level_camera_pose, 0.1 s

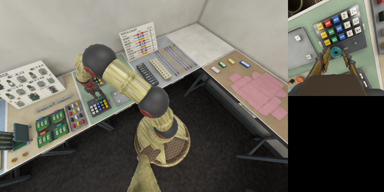R -400 817 408, 0 100 -1, -98 0 -20, 44. Camera 885, 0 89 45, 100 -1 0
R400704352500600499402500480044

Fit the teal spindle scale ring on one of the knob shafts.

R400705352500600499402500480040
